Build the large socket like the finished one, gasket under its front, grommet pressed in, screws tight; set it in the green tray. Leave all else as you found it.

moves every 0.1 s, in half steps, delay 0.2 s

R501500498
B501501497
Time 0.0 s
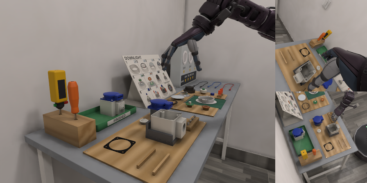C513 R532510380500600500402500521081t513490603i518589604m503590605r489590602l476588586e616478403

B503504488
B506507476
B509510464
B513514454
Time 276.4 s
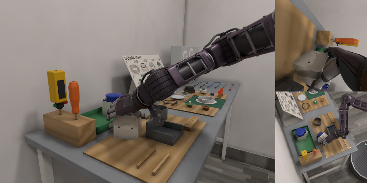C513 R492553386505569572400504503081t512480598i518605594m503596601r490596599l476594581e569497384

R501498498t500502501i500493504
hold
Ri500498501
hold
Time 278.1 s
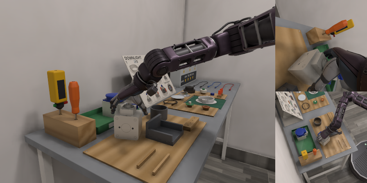C513 R492549391505596526402500518081t512482600i517596600m503597601r490597598l476594581e578488385

R502500512460500508500
R502500512461500506500
R502500512461500506500
R502502512463500507500
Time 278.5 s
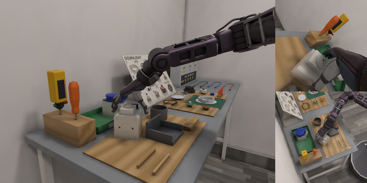C513 R493549392500600499402500518081t512482600i517596601m503597601r490597598l476594581e580487385

R503504510462502509500
R501504509460502508500
R501504509460500508500
R501506509460500508500
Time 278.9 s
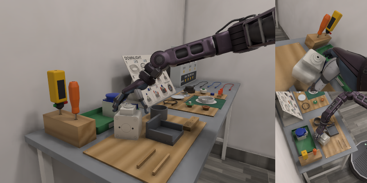C513 R493550394495596473402500519081t512482600i517596601m503597601r490597598l476594581e579488385

R501508509461500506500
R502506507463500507500
R502508505462500509500
R500510504460500508500
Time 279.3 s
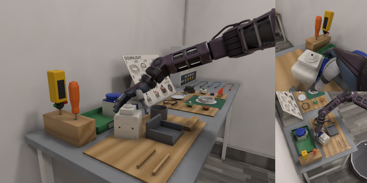C513 R493551396490585448402500519081t512482600i517596601m503597601r490597598l476594581e574493385

R499510502461500506500
R500510500463500507500
R501510498467500506500
R501510498472500506500
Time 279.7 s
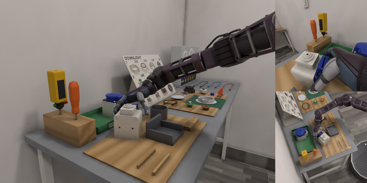C513 R493552397486567427402500519081t512482600i517596601m503597601r490597598l476594581e567501383

R498510493480500503500e468540483
R499512487489500500500
R498512482
R499510480
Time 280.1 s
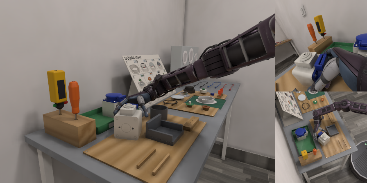C513 R493554396484553417402500519081t512482600i517596601m503597601r490597598l476594581e561508381

R499506487
hold
hold
hold
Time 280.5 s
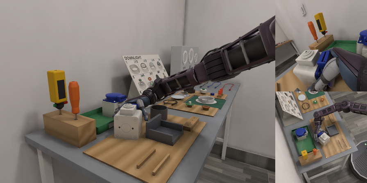C513 R493556393484552416402500519081t512482600i517596601m503597601r490597598l476594581e562509381

hold
Rt500505503i500493504m500496503r500494503l501491506
hold
Rt500507503i500492504m500495503r500495503
Rt500503501i500498501m500494502r500495501
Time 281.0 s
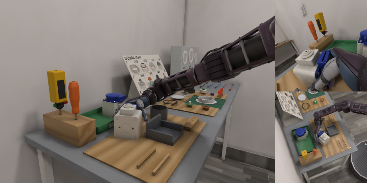C513 R493556393484552416402500519081t512485601i517593603m503594603r490592601l476588586e562509381

Rm500494501r500495501l500497502
Rm500495501r500494500
Rm500495500r500495500l500496502
Rm500495500r500495500l500501500
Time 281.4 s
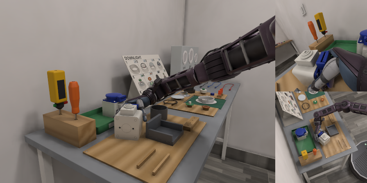C513 R493556394484553416402500519081t512486602i517592603m503587605r490586602l477583588e562509381

Rm500495500r500495500
Rm500495500r500495500
Rm500495500r499500500
Rt500510503i500494502m500498500r500499500l500499500
Rt500527504i500486504m500494500r500497501l500498501
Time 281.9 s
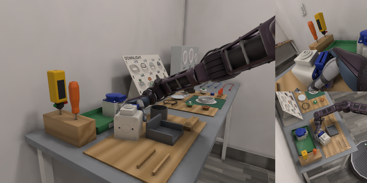C513 R493556393484553416402500519081t512487602i517591604m503581605r490581602l477583588e562509381

Rt501543502i500479504m500490500r500494501l500497501
Rt501546500i500479503m500487499r500493501
Rt501544500
Ri500482503l500502500
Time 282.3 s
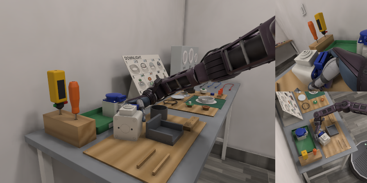C513 R493556393484552416402500519080t513491603i517584605m503581605r489581602l477579590e562509381

Ri500484503m500486500
hold
Ri500482503l500498501
hold
R500500496
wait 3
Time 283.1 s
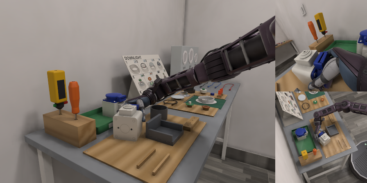C513 R493556393484552416402500519080t513491603i517585605m503581606r489580602l477581590e562509381

R500492494512500498500e524492505
R499482491524498494500e539478511
R497474490531498493500t499543500r501493500
R497472490533498494500
R498474488535496494500
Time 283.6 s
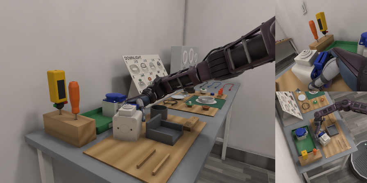C513 R493555393486561422402501518080t513491603i517585605m503581606r489580602l476580590e568505382

R497476490535494494500
R496476490534494496500
R496478490534494496500
R497482490532492495500
